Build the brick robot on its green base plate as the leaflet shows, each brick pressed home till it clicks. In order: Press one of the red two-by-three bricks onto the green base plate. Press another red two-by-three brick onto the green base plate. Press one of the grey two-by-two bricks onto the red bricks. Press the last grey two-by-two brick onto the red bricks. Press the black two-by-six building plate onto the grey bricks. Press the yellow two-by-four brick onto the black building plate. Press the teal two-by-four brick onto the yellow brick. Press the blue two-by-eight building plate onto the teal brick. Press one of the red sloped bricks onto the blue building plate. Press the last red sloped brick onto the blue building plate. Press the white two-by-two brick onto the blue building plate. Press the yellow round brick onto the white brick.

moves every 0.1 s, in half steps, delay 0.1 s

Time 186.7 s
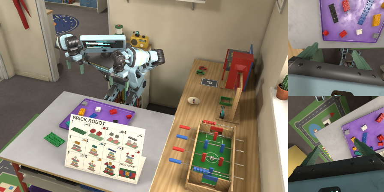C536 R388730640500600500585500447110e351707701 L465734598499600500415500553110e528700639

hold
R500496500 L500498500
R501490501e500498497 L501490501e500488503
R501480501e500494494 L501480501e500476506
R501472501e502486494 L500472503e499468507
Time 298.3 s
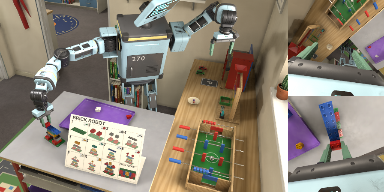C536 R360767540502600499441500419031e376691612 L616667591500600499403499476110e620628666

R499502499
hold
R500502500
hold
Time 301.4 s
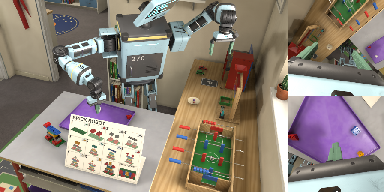C536 R437764569500600499417500444000e376686612 L616666591500600499403500476110e619628667

R604516536501514499500
R603520538500514500500e570508433
R602522539500514500500e575510436
R600526538500514500500e580516440
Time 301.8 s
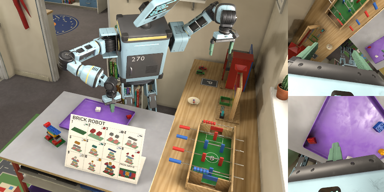C536 R459769578500600500412500453000e389688598 L616666591500600499403500476110e619628666

R596532537501512499500e585524447
R578540529501510499500
R560544523499510499500
R533538514499508499500
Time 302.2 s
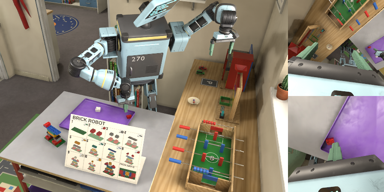C536 R479776586500600501408500462000e407693587 L616666591500600499403500476110e619628666

R514528505
R503516500
R500508500
hold
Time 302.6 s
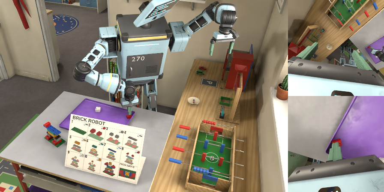C536 R484782588500600501406501465000e412698585 L616666591500600499403500476110e619628666

hold
hold
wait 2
R497504500
R496510502
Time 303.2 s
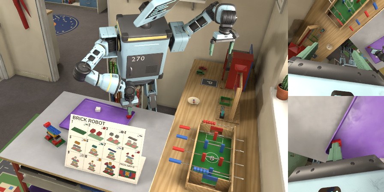C536 R484783588501600501406501465000e412698585 L616666591500600499403500476110e620628666

R497510503
R499508501
R500510500
R500510500
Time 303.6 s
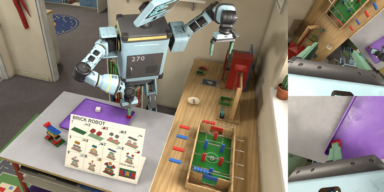C536 R483785589501600501406501465000e412699585 L616666591500600499403500476110e620628666

R500506500
hold
R495506503
R489506506
R486506509
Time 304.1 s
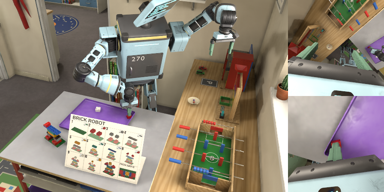C536 R483785589501600500406501465000e411700585 L616666591500600499403500476110e620628666

R485506511
R485506511
R486506509501502501500
R489506506
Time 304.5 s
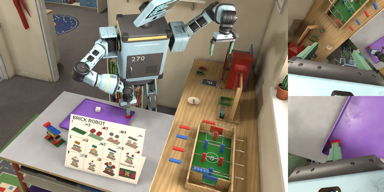C536 R481785590501600500406501465000e409700586 L616666591500600499403500476110e620628666

hold
R496502502
R497494500
R500486500e500486497
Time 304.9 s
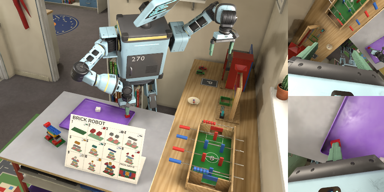C536 R479785591501600501406501466000e408700587 L616666591500600499403500476110e620628666

R501478501
R501484501
hold
hold
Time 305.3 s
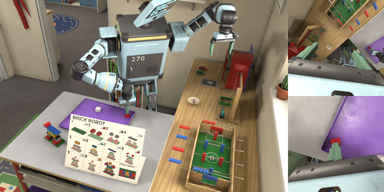C536 R479782591500600501406501466000e408697587 L616666591500600499403500476110e619628666

hold
R500506503500500500540
R500510506500498500540
R500510506500498500540
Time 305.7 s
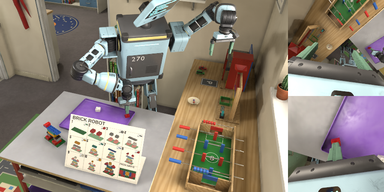C536 R479782591500600501406501466006e408697586 L616666591500600499403500476110e620628666

R500504503500500500533
R500502500
hold
hold
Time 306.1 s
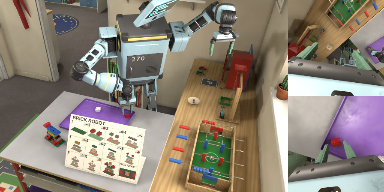C536 R479783592500600501406501465047e408698586 L616666591500600499403500476110e620628666

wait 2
R500508500
R499516501
R499524501500502500500
R500526500
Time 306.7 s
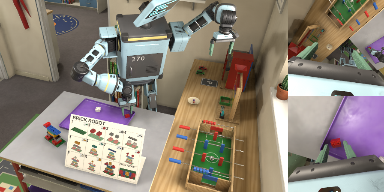C536 R479786592500600501406501466047e408699587 L616666591500600499403500476110e620628666

R500522500
R499512499
R500506500
R499502501
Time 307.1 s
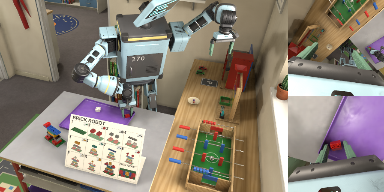C536 R479789592500600501406501466047e409702587 L616666591500600499403500476110e620628666

hold
hold
R500500500500500500460
R500500500500500500460
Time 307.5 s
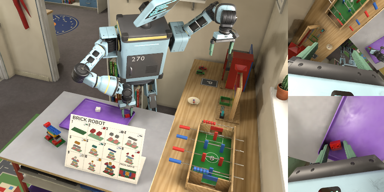C536 R479790592500600501406501466047e409702587 L616666591500600499403500476110e620628666

R500500500500500500460
hold
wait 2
R500480500
R499460499500504500500
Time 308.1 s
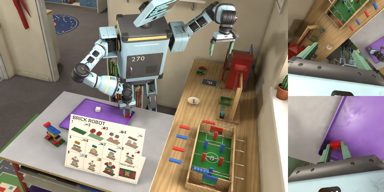C536 R479790592500600501406501466031e409702587 L616666591500600499403500476110e620628666

R484444494500520500500e475464507
R465438488500538500500
R439442478500550500500
R421456475501554501500
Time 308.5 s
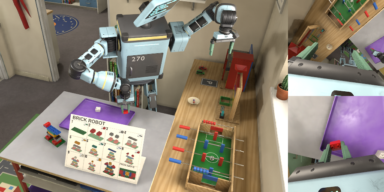C536 R475778590501600500402501481031e403695589 L616666591500600499403500476110e620628666

R410466471501556501500
R406472470500556500500
R405476469500556500500e433482566
R404480466500556503500
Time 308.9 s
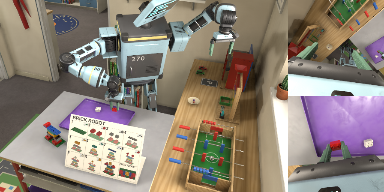C536 R457770584501600501403501523031e385691602 L616666591500600499403500476110e620628666

R407482463500556503500
R407482460500556500500
R408482456500556500500
R411482453499556501500
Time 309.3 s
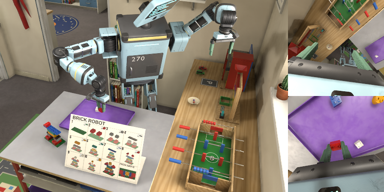C536 R436766576501600501421500561031e373689616 L616666591500600499403500476110e620628666

R415482449499556501500
R416484444500556500500
R418484441501556501500
R422484437500556503500
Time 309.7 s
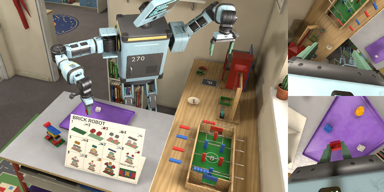C536 R417762564501600500454500589031e369689623 L616666591500600499403500476110e620628666

R425486434499556501500e510490480
R428486431499556501500
R429486426499556501500
R430490428500556500500
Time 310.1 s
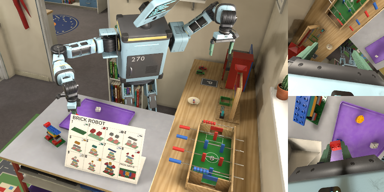C536 R400758550501600500496500600031e371687619 L616666591500600499403500476110e620629666

R430496428499556501500
R433502428499556501500
R442516438499548501500
R456528453499540501500
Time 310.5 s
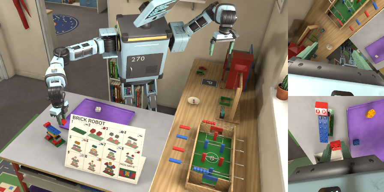C536 R385757533501600500538499592031e378687609 L616666591500600499403500476110e619628666

R474530472499528501500
R491526489499514501500
R499518499500506500500
hold
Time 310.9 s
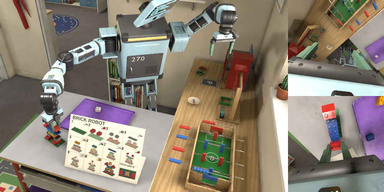C536 R379763526501600500558500582031e385691602 L616666591500600499403500476110e620628666

R501502499
hold
hold
hold
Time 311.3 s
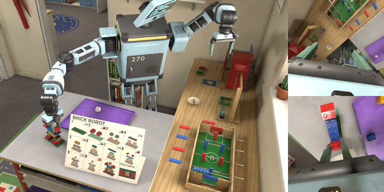C536 R379764526501600500558499581031e385691601 L616666591500600499403500476110e620628666

hold
R501504499500502503500
R501510499500504503500
R503512500500504500500
R501508501
hold
